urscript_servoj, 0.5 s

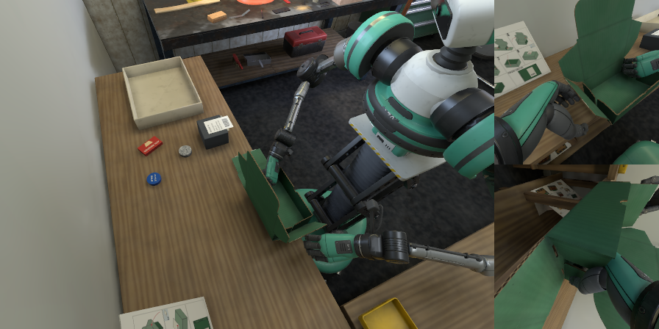R joints 8 45 -46 110 10 -23 -45, 455 -119 31, 82 -13 -55, 7 99 -13, 0, tips 15 38 124, 22 52 124, 5 49 123, -11 47 120, -27 49 109. L joints -15 53 -5 129 55 -49 25, 371 174 125, -5 -42 -90, -97 22 -5, 50, tips 15 -14 125, 21 -79 125, 4 -80 125, -13 -80 121, -27 -82 109. Torso joints 341. Base. Camera 686 294 867, -24 -51 -83, -92 40 3
servoj([0.1400, 0.7941, -0.7975, 1.9128, 0.1772, -0.4075, -0.7865]) # right
rq_move(255) # right
set_thumb([0.015, 0.038, 0.124]) # right
set_index([0.022, 0.052, 0.124]) # right
set_middle([0.005, 0.049, 0.123]) # right
set_ring([-0.011, 0.047, 0.120]) # right
set_little([-0.027, 0.049, 0.109]) # right
servoj([-0.2652, 0.9274, -0.0890, 2.2493, 0.9601, -0.8508, 0.4423]) # left
rq_move(121) # left
set_thumb([0.015, -0.014, 0.125]) # left
set_index([0.021, -0.079, 0.125]) # left
set_middle([0.004, -0.080, 0.125]) # left
set_ring([-0.013, -0.080, 0.121]) # left
set_little([-0.027, -0.082, 0.109]) # left
set_torso([0.341])
set_base([0.000, 0.000, 0.0000])

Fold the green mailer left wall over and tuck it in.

servoj([0.1435, 0.7921, -0.8014, 1.9012, 0.1821, -0.4060, -0.7865]) # right
set_thumb([0.025, 0.068, 0.110]) # right
set_index([0.020, 0.039, 0.119]) # right
set_middle([0.005, 0.038, 0.116]) # right
set_ring([-0.011, 0.044, 0.119]) # right
servoj([0.0391, 0.7771, -0.4105, 2.3448, 0.5137, -1.2151, 0.6463]) # left
rq_move(120) # left
set_index([0.021, -0.080, 0.125]) # left
set_ring([-0.012, -0.079, 0.121]) # left
set_little([-0.028, -0.081, 0.109]) # left
set_base([0.000, 0.000, -0.0003])
